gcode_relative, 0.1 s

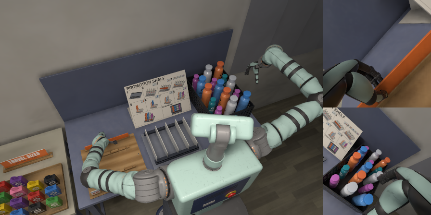R 396 -482 436, -24 7 -97, 97 -8 -24, 81, tips 13 -10 103, 18 89 104, 3 90 105. L 559 365 43, 7 0 -100, -100 1 -7, 13, tips 12 -27 104, 20 -52 105, 5 -52 105. Base. Camera -278 297 1348, 58 -22 -79, -37 -93 -1

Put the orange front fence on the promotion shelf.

T2 G91 G1 X0.0 Y0.0 Z0.0 A0.0 B0.0 C0.0 S7.8
T2 M100 (thumb) 0.0 -2.4 0.0
T2 M100 (index) 0.0 2.1 0.0
T2 M100 (middle) 0.0 2.0 0.0
